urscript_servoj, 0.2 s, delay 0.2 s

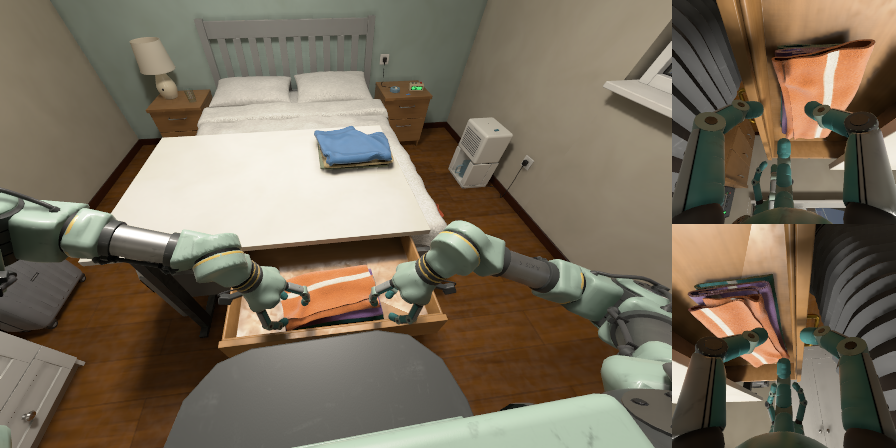R joints 35 55 -53 133 -139 93 75, 339 -166 865, 3 41 -91, -80 56 22, 42, tips 0 -30 146, 25 15 147, -24 14 147. L joints 90 34 -120 126 -126 51 114, 366 61 865, 0 -38 -93, 86 47 -19, 54, tips 0 35 147, 30 -18 146, -30 -17 147. Torso joints 400. Base. Head -8 48. Camera 104 -12 1433, 66 -9 -74, -14 -99 0
servoj([0.6175, 0.9571, -0.9337, 2.3160, -2.4176, 1.6163, 1.3026]) # right
rq_move(180) # right
set_thumb([0.000, -0.030, 0.146]) # right
set_index([0.025, 0.015, 0.147]) # right
set_middle([-0.024, 0.014, 0.147]) # right
servoj([1.5654, 0.6016, -2.0971, 2.1906, -2.1949, 0.8911, 1.9867]) # left
rq_move(158) # left
set_thumb([0.000, 0.035, 0.147]) # left
set_index([0.030, -0.018, 0.146]) # left
set_middle([-0.030, -0.017, 0.147]) # left
set_torso([0.400])
set_base([0.000, 0.000, 0.0000])
set_head([-0.1406, 0.8363])

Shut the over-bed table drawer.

servoj([0.3920, 1.0787, -0.8068, 2.4246, -2.4124, 1.4422, 1.5051]) # right
rq_move(206) # right
set_thumb([0.000, -0.023, 0.146]) # right
set_index([0.019, 0.011, 0.147]) # right
set_middle([-0.016, 0.009, 0.147]) # right
servoj([1.5652, 0.6009, -2.0972, 2.1890, -2.1935, 0.8908, 1.9855]) # left
rq_move(159) # left
set_thumb([0.000, 0.034, 0.147]) # left
set_index([0.031, -0.018, 0.146]) # left
set_base([0.000, 0.000, 0.0001])
set_head([-0.1419, 0.8360])
